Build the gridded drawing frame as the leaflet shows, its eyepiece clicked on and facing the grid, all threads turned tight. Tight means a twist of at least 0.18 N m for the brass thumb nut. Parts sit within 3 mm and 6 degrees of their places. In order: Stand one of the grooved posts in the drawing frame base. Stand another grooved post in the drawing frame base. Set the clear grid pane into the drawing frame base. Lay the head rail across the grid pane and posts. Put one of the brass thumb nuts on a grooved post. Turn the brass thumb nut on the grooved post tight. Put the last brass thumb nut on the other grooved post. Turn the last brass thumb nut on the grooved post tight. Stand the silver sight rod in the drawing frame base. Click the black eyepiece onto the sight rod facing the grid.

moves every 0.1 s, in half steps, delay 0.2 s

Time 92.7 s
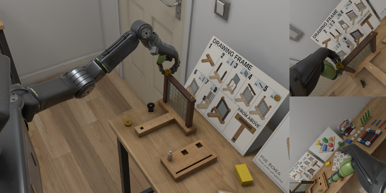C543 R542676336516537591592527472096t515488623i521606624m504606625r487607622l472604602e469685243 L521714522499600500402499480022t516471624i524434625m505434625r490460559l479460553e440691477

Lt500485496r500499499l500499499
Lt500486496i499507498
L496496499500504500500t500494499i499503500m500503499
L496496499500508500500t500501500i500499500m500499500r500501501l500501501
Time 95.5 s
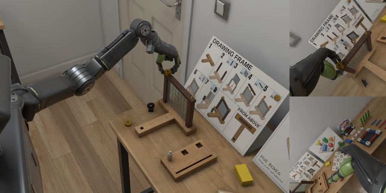C543 R542676336516537591592527472096t515488623i521606624m504606625r487607622l472604602e469685243 L521714522500600500402500479026t516474624i524432625m505433625r491460559l479460554e440689478

L498498498500392500500t500501500r500500502l500500502
L500498500500390500500t499501500m501499500r500500503l500501504
L500498500500392500500t499496500i500505500m501505500r499500506l500501505
L498496500500392500500m501505500
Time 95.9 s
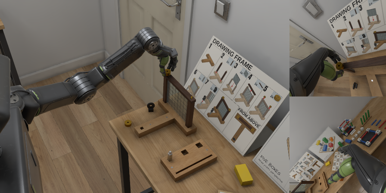C543 R541676336516537591592527472096t515488623i521606624m504606625r487607622l472604602e469685243 L521714522500600499444500417031t516476624i524429625m505430625r491460561l478460555e441695474

L496494497500408502500i500505500
L496496497502446502500i500501500m500501500
L496496499502498502500t501491498i499503499m499504498r500500498l501500499
L496498501500554500500t502487497i499504499m499506498r500500497l501500497
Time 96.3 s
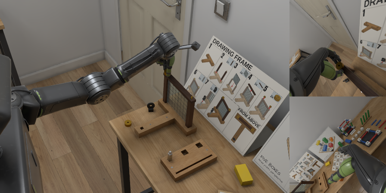C543 R542676335516537591592527472096t515488623i521606624m504606625r487607622l472604602e469685243 L521714521500600500513500401026t515474624i524434626m507433626r490460566l478461559e457686465

L495498503500592500500t501489497
L496498501500608500500t500487496i500507498m500508497r500500497l501500497
L498498502500610500500t500486496i499508498r500500497
L498498500500610500500t500484496i499509498m500509497l501499498
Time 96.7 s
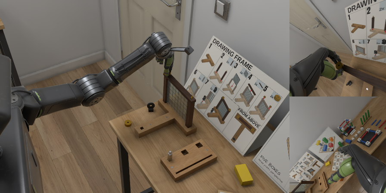C543 R541676336516537591592527473096t515488623i521606624m504606625r487607622l472604602e469685243 L521714521499600500458500409023t516472624i523434625m506434625r490460563l479461556e446695471

L498498500500608498500m500509497r500499497l500500498
L498498500498606498500t500483495l500500498
L498496500498590498500r500499497l500500498
L500496500500550498500
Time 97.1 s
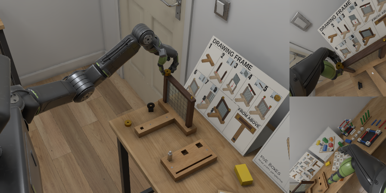C543 R542676336516537591592527472096t515488623i521606624m504606625r487607622l472604602e469685243 L520714522499600500410499457022t516472624i523435625m506434625r490460560l479460554e440694476

hold
Lt499488497i499506498m500507498r500499498l500499499
Lt498489497i499505498m500506498
L496498499498502498500t499493498i500503499m500504498r500499500
